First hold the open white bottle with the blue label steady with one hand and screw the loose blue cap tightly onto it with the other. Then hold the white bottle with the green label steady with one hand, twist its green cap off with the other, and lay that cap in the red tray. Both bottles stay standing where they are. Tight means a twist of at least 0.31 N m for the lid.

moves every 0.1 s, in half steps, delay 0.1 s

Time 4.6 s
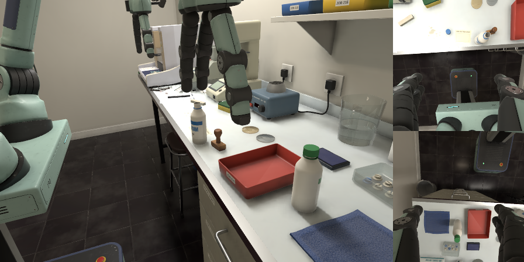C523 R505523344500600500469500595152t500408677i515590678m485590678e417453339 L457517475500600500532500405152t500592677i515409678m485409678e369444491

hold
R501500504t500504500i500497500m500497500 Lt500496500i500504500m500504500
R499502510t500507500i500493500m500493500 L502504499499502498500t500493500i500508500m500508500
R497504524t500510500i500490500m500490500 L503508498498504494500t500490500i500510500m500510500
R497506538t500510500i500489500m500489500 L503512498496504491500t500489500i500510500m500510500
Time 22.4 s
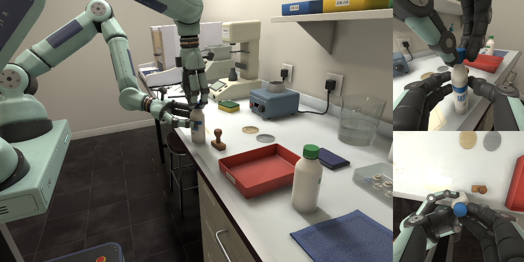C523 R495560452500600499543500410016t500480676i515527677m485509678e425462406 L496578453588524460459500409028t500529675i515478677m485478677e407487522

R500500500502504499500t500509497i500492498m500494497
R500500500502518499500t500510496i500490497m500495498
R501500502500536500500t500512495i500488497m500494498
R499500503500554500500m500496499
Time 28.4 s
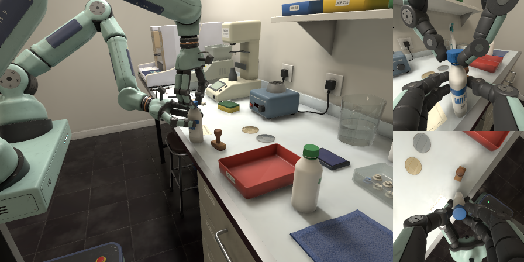C523 R495560455500600500435500424022t500476677i515521679m485520678e418464417 L494578454588524460459500409029t500526675i515475677m485475677e406486522

Rt500517493i500489495m500487495
Rt500516494i500489496m500488496 L500500500
R500498500500504500500
R501498502500518500500 L500502500
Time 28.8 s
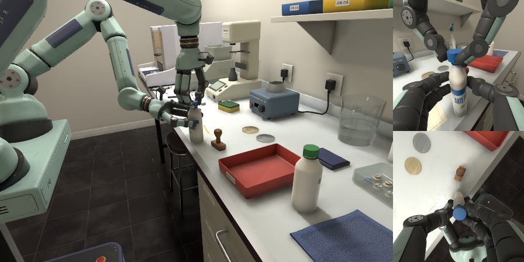C523 R495560455500600500435500424018t500479676i515520677m485518677e418464417 L495578454588524460459500409028t500526675i515476677m485475677e406486522

R501498502500532500500
R501498502500546500500m500488496
R502498499500554500500t500516494i500488496m500486496
R502498499500554500500t500518493i500486495m500485495 Li500515495m500516494
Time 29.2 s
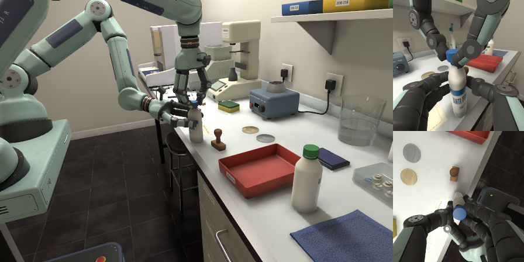C523 R495560455500600500417500444018t500479676i515520678m485518678e418465420 L495578454588524460458500409027t500525674i515476677m485474678e406486522

R502498499500548500500t500520491i500485494m500483493
R502498499500538500500m500482493
R502498499500528500500
R502498499500516500500i500487495e493506514
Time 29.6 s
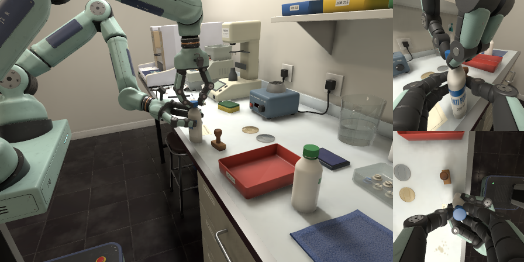C523 R496560455500600500404500472017t500479676i515518677m485519678e416467423 L495578454588524459458500409026t500524674i515476678m485474678e406486522

hold
Lt500486496i500516494m500518494
hold
R500498500499504498500
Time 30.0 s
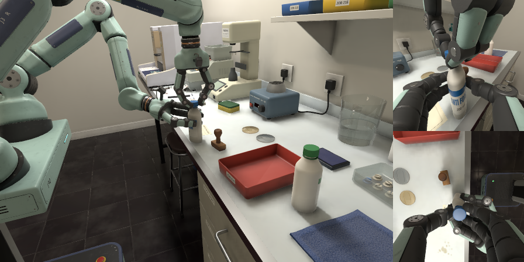C523 R496560455499600500403499476017t500479676i515518677m485519678e415468425 L495578454588524459458500409026t500524674i515476678m485474678e406486522

R500500500499508498500
R498504501500514500500e491510516
R498504501500522500500e486516529
R501504502500530500500e483522536
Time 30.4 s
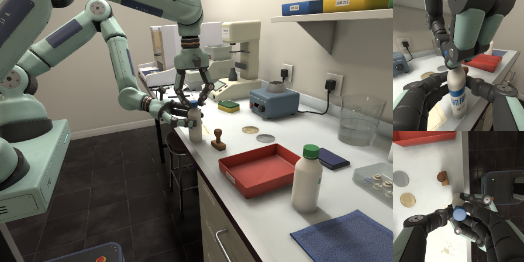C523 R495560455499600500402500482017t500479676i515518677m485519678e414469427 L494578454588524459458500409026t500523674i515476678m485474678e406486522

R501504502500530500500e483524536
R500504500499524498500e485522532
hold
R500504500500506500500
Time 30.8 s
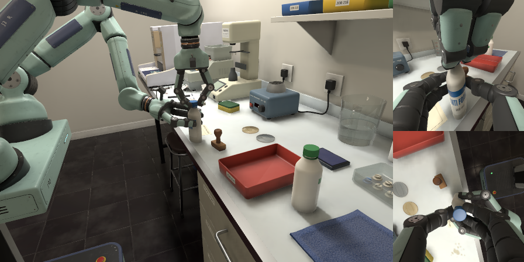C523 R495560455500600500400500499017t500479675i515517677m485520678e411473433 L494578454588524459458500409026t500523674i515476678m485473678e406486522

hold
Ri500489496m500480492
Rt500515494i500492497m500485494
Rt500505498i500497499m500495498
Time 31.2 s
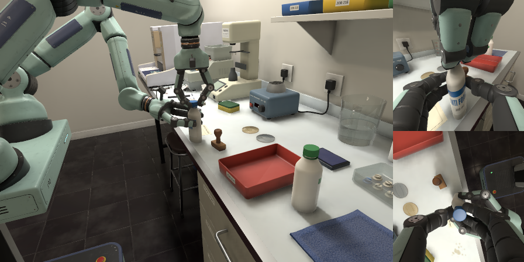C523 R495560455500600500400500500017t500479675i515517677m485520678e411473434 L494578454588524459458500409026t500523674i515476678m485473678e406486522

Rt500499500i500501500m500500501 Lt500487496m500519493
Rm500500501
Rt500499500i500501500
Ri500502500m500499499
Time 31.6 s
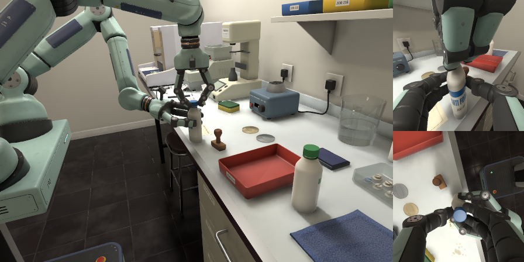C523 R496560455500600500400500501020t500478676i515518677m485523679e411473434 L495578454588524459458500409026t500524674i515476677m485474678e406486522

Rt500497500i500504500m500501499
Rt500492500i500511501m500507499
R499502503t500492501i500514502m500508499
Rt500495501i500513502m500506499
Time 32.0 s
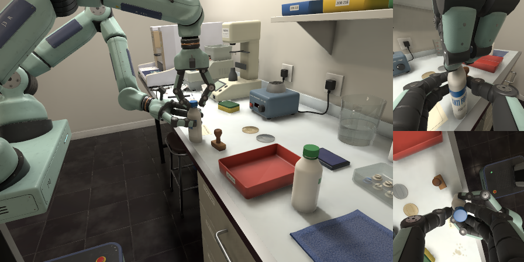C523 R496561455500600500400500501030t500473676i515524677m485527678e411473434 L495578454588524460459500409026t500525675i515477677m485475677e406486522

Ri500507501m500502500
Ri500501500 Lt500483494i500512496m500515495
R500500500500496500500i500497500m500499500
R498498501500480500500e494506509
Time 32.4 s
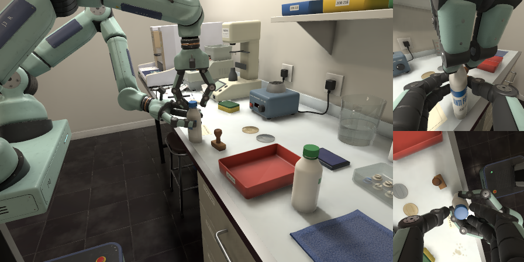C523 R496561455500600500400500501039t500470677i515532678m485531678e411473434 L494578454588524460459500409026t500526676i515478677m485476677e406486522

R498496501500464500500
R498496504500456500500
R500496500500456500500
R498498501500472500500
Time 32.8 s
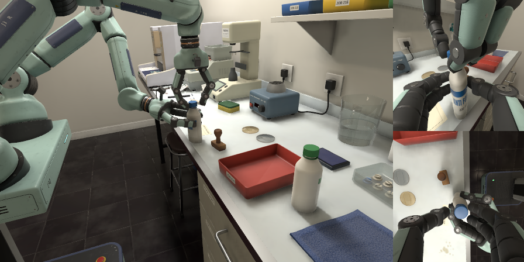C523 R495560456500600500403500475038t500470677i515530678m485530678e411473434 L494578454588524460459500409026t500526676i515478677m485476677e406486522

hold
hold
hold
R499500498t500502500i500498500m500499500
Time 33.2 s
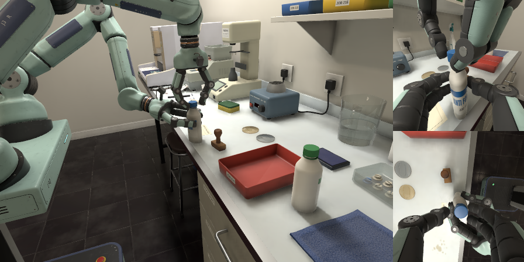C523 R495560456500600500406500467038t500470677i515530678m485530678e411472432 L495578454588524460459500409026t500526676i515478677m485476677e406486522

R496500498t500505500i500495500m500495500
Rt500505500i500495500
Rt500505500i500495500m500495500
Rt500505500i500495500m500495500
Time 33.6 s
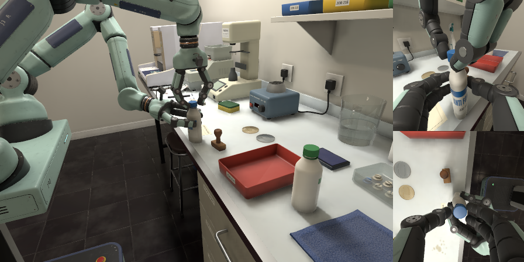C523 R495560455500600500406500467029t500474677i515525678m485526678e411472432 L494578454588524460459500409026t500526676i515478677m485476677e406486522

Rt500505500i500494500m500495500
Rt500505500i500499500m500495500
Rt500500499i500500499m500495500
Rt500500499m500495500
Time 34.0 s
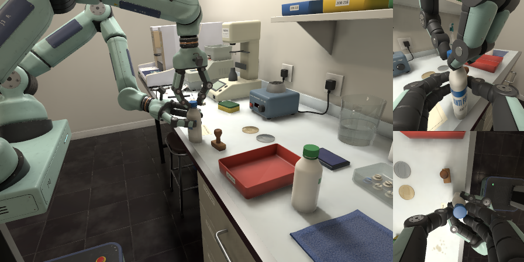C523 R495560456500600500406500467022t500478677i515524679m485521678e411472432 L494578454588524460459500409026t500526676i515478677m485476677e406486522

Rm500495500
Rm500495500
Rt500499500m500495500
Rt500506498i500495498m500496498
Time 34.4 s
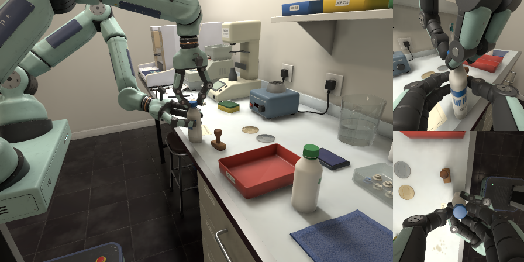C523 R495560456500600500406500467021t500477676i515524678m485516678e411472432 L495578454588524460459500409026t500526676i515478677m485476677e406486522

R500500500500502500500t500511497i500492498m500494497
R500500500500514500500
R502500499500528500500t500511496i500491498m500493497
R502502499500542500500t500512495i500489496m500491496e491518523
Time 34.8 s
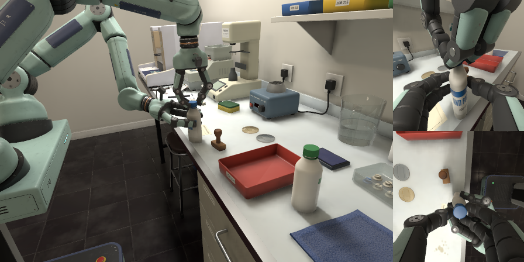C523 R495560456500600500403500474017t500479676i515523678m485515678e411472433 L494578454588524460459500409026t500526676i515478677m485476677e406486522

R503504498500550500500t500514494i500488496m500489496e487530535
R503504498500550500500t500516493i500486495m500488495e486540543
R503502498500548500500t500518492i500485495m500486494e487548545
R502502499500540500500t500519492m500485494e489546541
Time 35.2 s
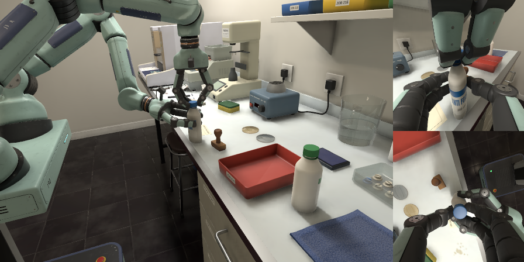C523 R495560455500600500400500508016t500480675i515522677m485515677e409478439 L494578454588524459458500409026t500525675i515477677m485475678e407486522

R501502497500528500500i500485495e494538531
R501502497500516500500
Lt500486495i500514495m500518493
hold
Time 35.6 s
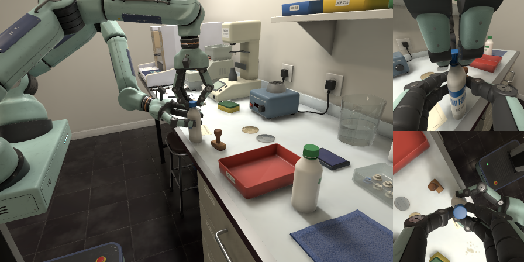C523 R495560456500600500403500524015t500480675i515522677m485515677e407485445 L494578454588524459457500409026t500524674i515477677m485474678e406486522

hold
R501500497t500509497i500492498m500493498e499508506 Lt500493498i500507498m500509497
R501498497t500499500i500499500m500499500e498510508 L500498500t500500501i500499500m500500501
Ri500501500m500501500 Lt500501500m500499500
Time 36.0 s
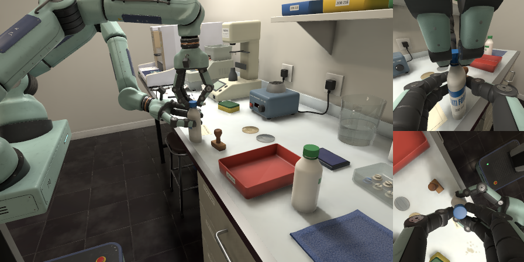C523 R495560455500600500403500524016t500480676i515522677m485515677e407486446 L494578454588524459458500409026t500525674i515477678m485474678e406486522

L500498500i500499500
Rt500500499i500501500m500501500 Lt500500499m500500499
R500498500i500501500 Li500499499m500500499
R500494500t500496500i500505500m500505500 Lt500503499i500495499m500496499
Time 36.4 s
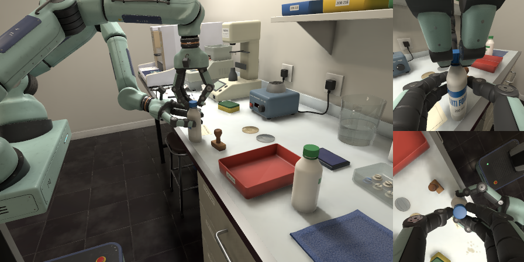C523 R495560455500600500403500525020t500478676i515524678m485517678e407486446 L494577454588524460459500409032t500528675i515475678m485471678e406486522

R502486499t500490500i500510500m500515500e499508506 L498498501t500509500i500488499m500492499
R502470499t500486501i500514500m500520500e500510507 L492496503t500515501i500484500m500487499
R501458497t500486501i500513500m500519500e501504502 L483496507t500517502i500486501m500488500
R507448486t500488500i500512500m500513500e508488487 L467492515t500514502i500488501m500489501
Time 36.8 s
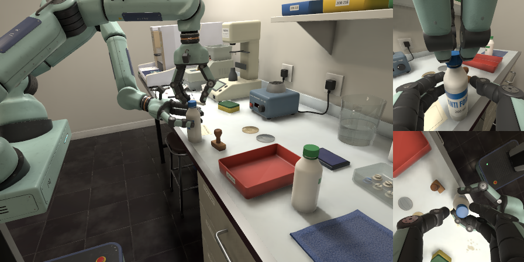C523 R496555455500600500403500525044t500467676i515535678m485532678e407487447 L493577455588524460459500409054t500539675i515462677m485462677e406485522

R519442471t500491500i500508500m500508500 L453484520t500511501i500490501m500490501
R535444448 L436468519t500510500i500489500m500489500
R546452428499500498500i500501500 L429452512t500509500i500490500m500490500
R554462415i500499500 L437428482500502500500t500505500
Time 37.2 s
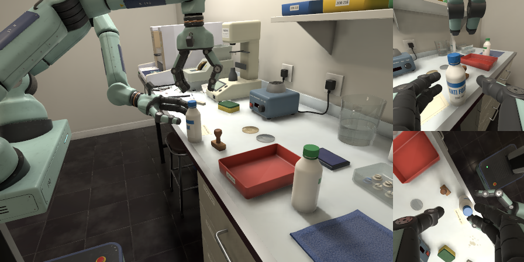C523 R501544447500600500403500525064t500456676i515544678m485542678e411483442 L482572459588524460459500409081t500553677i515450678m485449678e399481526

R558470410498500497500 L460408448500504500500
R561478404 L495412414499506498500t500501500e469432439
R561484404499498496500 L528428394499506498500
R563490404499498496500 L557452387499506498500
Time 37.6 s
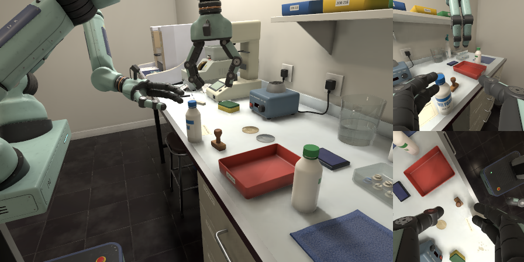C523 R513537427502600499403502525064t500456676i515543678m485542678e422479431 L476555446587524457456500410089t500557677i515445678m485445678e389466520

R563492407499500496500 L571472387499508498500
R563496407498500494500 L580492390500508500500
R562498405 L586504391500508500500
R561502404498498497500 L589516396499508498500
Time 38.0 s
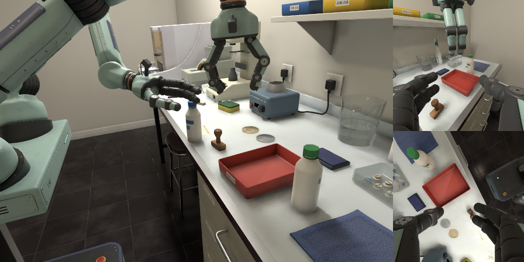C523 R527536407505600498403505524064t500456676i515543678m485542678e434479419 L492550422585523453452500413090t500557677i515445678m485445678e398466506

R561504404497498495500 L593526401499508498500e575558433
R562508405498500494500 L596536406499508498500e571566430
R559510409499500496500 L596540409501508497500
R556514412499498496500 L593546416501508497500
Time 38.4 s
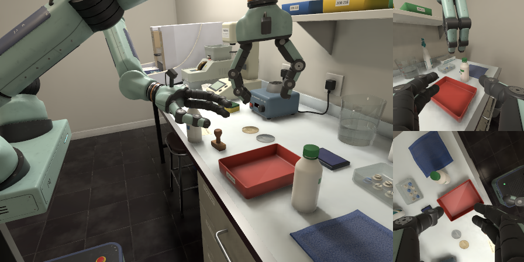C523 R540537386508600497403508523064t500456676i515543678m485542678e447484404 L511555400582522447446499416090t500557677i515445678m485445678e414478491

R553516418498498494500 L590548422499508498500
R547520430 L581548434499508498500
R539524440499500496500 L570546443499508498500
R531528450498500494500 L560542453499508498500
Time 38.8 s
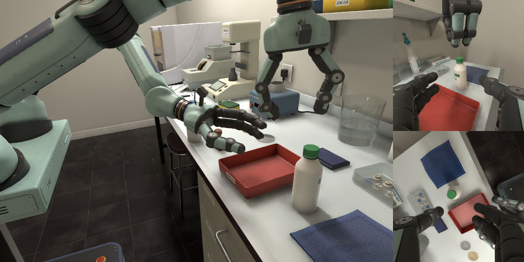C523 R551541369510599496403511522064t500456676i515543678m485542678e457492386 L530565383579521442441500419090t500557677i515445678m485445678e426496479

R525530462498500494500 L552536463499506498500
R518528476 L543528474499504498500e516558470
R512526485 L533524478
R504522492 L522518485501502497500
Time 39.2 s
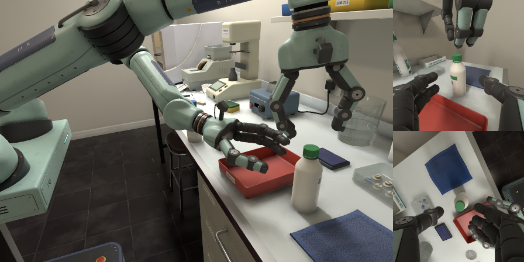C523 R556548362513599495403513522064t500456676i515543678m485542678e461497379 L540571375577520439438500422090t500557677i515445678m485445678e431512471

R500512500 L511512495
R499504503 L506506501500500500500
hold
hold
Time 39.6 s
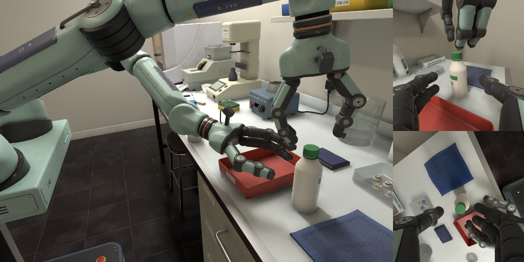C523 R556550361513599495403514522064t500456676i515543678m485542678e461498380 L542573373576519438437500422090t500557677i515445678m485445678e432517469

hold
R501504502500502500500t500502500i500499500m500499500 L506500498t500499500i500501500m500501500
R500510500501506502500t500505500i500495500m500495500 L515502490t500495500i500505500m500505500
R502518499501508502500 L525506480
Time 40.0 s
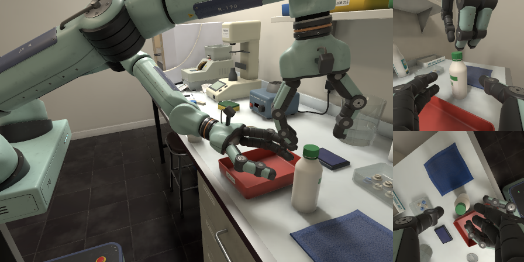C523 R556551361513599495404514523063t500457676i515543678m485542678e461498380 L543573373576519438437500422089t500557677i515445678m485445678e432518469

R502524499501510502500t500505500i500495500m500495500 L532508476t500495500i500505500m500505500
R501526502501514502500t500505500i500495500m500495500 L534508475t500495500i500505500m500505500
R501524502501514502500t500505500i500495500m500495500 L533508473t500495500i500505500m500505500
R500520500501510502500t500505500i500495500m500495500 L528506477t500495500i500505500m500505500
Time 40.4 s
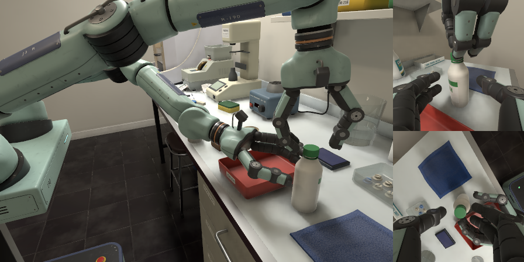C523 R556556361511599495406512532051t500463676i515537678m485536678e462501380 L550575367576519438437500422077t500550677i515451678m485451678e433526462

R500516500501506502500t500505500i500495500m500495500 L523506484t500495500i500505500m500505500
R500510500t500505500i500495500m500495500 L515502490t500495500i500505500m500505500
R500506500500502500500t500505500i500495500m500495500 L510502493t500495500i500505500m500505500
Rt500505500i500496500m500495500 Lt500495500i500505500m500505500
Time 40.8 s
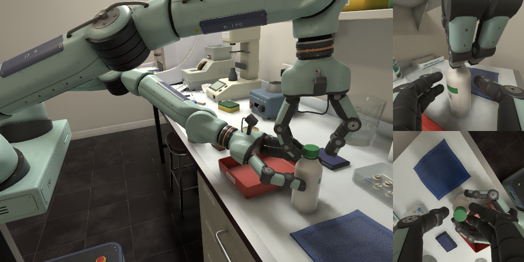C523 R556559361510599495407511536039t500469676i515531678m485530678e463503380 L554576364576519438437500422065t500544677i515456678m485456678e433535457

Rt500504500i500496500m500496500 Lt500495500i500505500m500505500
Rt500504500i500496500m500496500 Lt500495500i500505500m500505500
Rt500504500i500496500m500496500 Lt500495500i500505500m500506500
Rt500504500i500496500m500495500 Lt500495500i500506500m500506500
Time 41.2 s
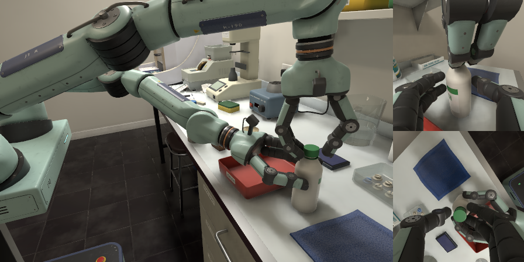C523 R556559361510599495407511536030t500474676i515526678m485526678e463503380 L555576364576519438437500422054t500539677i515462678m485462678e432537456

Rt500504500i500496500m500495500 Lt500494500i500506500m500506500
Rt500504500i500496500m500501500 Lt500500499i500506500m500501500
Rt500499500i500496500m500501500 Lt500495499i500504499m500504499
Ri500496500 Lt500486496i500510497m500511497
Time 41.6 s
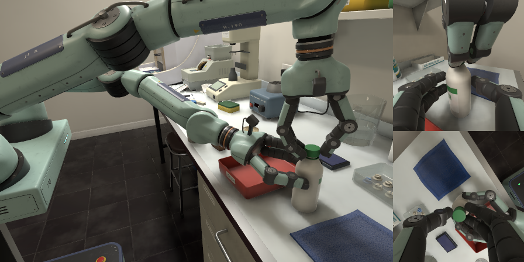C523 R556559361510599495407511536023t500477677i515522678m485524678e463503380 L555576364576519438437500422049t500537677i515466679m485465679e432537456

R500500500500498500500i500496500 Lt500477493i500515495m500517495
R500500500500488500500i500496500 L500500500t500476492i500517495m500517495
R500500500500476500500i500496500 Lm500518495
R500500500500464500500i500496500 L500502500t500477493
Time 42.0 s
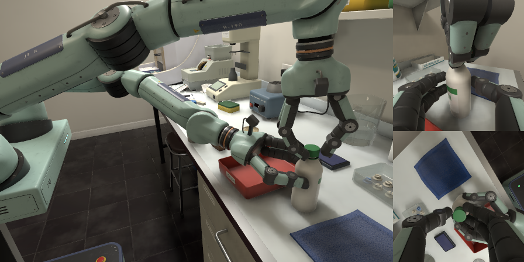C523 R556559361510599496405511530023t500475677i515517678m485525678e463503380 L555577364576519438437500422045t500535676i515467678m485467678e432537456

R502498499500452500500i500496500
R503498501500442500500i500495500
R503500501500438500500t500504499i500497499m500496499e501500490
R501500502500436500500t500513496i500492497m500489497
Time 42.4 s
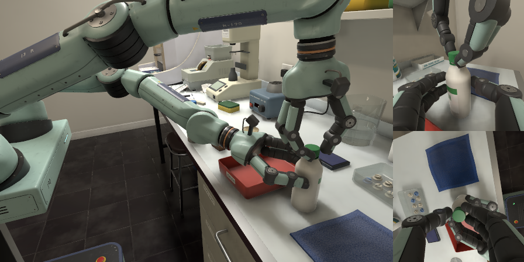C523 R557559361511599500401511493022t500475677i515514678m485525678e463501378 L555577364576519438437500422045t500534676i515467678m485467678e432537456

R501500502500436500500t500521492i500486493m500483494
R501498502499432498500t500521491i500485493m500483494
R501498502496430498500t500518493i500488495
R501498504496438498500t500520491i500490496m500481493
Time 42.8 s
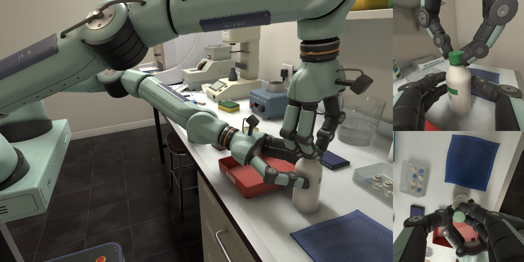C523 R557559361510599504416511447013t500480675i515507675m485523678e463502375 L555576364577519439438500422045t500535676i515468677m485467678e432537456

R501498502496452498500i500494498
R500498500497472499500
Rm500480493
hold
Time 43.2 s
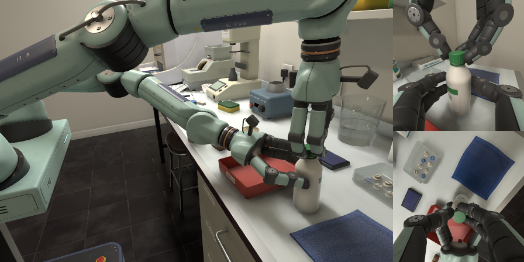C523 R557559362510599505435510425012t500480675i515506675m485523678e463502373 L555576364577519439438500422045t500535676i515468677m485467678e432537455

hold
R502500499498482497500t500516494i500498500m500484495
R506500498497462495500t500513495i500500501m500486495
R504498499494440494500t500511496i500502501m500488496
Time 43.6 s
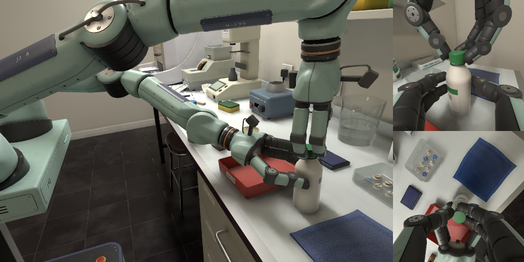C523 R557559362510599505442510419012t500480675i515506675m485523678e463502373 L555576364577519439437501422045t500535676i515468677m485467678e432537455

R502500503492424496500t500506498i500505502m500491497
R499498506491416497500t500504499i500507502m500493498
R501498504489414495500t500505499i500505502m500492498
R499500503491412494500t500506498i500503501m500489497
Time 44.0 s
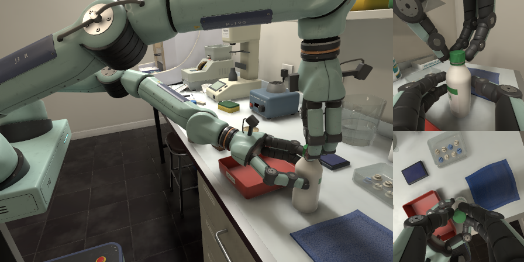C523 R558559363510599505494505400015t500479676i515509677m485524678e463501372 L555577364577519438437501422045t500535676i515467677m485467677e432537455

R496500505492412496500i500501500
R496498505491412497500i500499499
R497500502489414495500e496488505
R495500503489414495500
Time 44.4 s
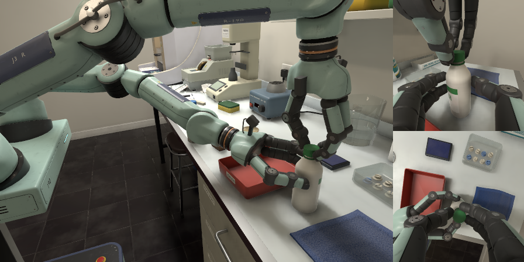C523 R557559363511599505556498417015t500479676i515511677m485523678e462499372 L555577363576519438437500422045t500535676i515467677m485467677e432537455

R494498502489412495500
R494498499491412497500
R494500499491412497500
R494500499489412495500
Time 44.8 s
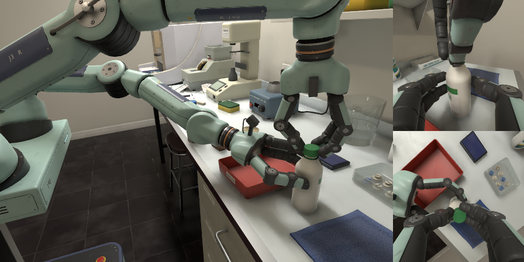C523 R556559364511599505595491469015t500480676i515511677m485524679e461496372 L555577363576519438437500422045t500535676i515467677m485467677e432537456

R494498499489412495500
R495498496489414495500
R497498495489414495500
R497500495489412495500e497490495
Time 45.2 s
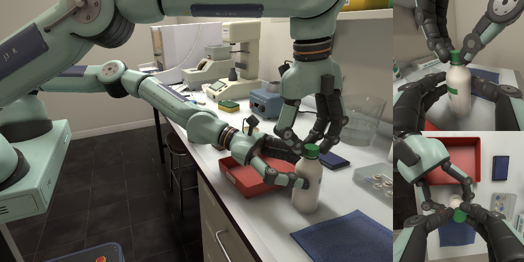C523 R555559363511599505594488533015t500480675i515511677m485524679e459492370 L555577364576519438437500422045t500535676i515467677m485467678e432537456

R498500497491412497500i500499500m500488495
R499498496492412496500
R498500494491412494500
R498498494491414494500
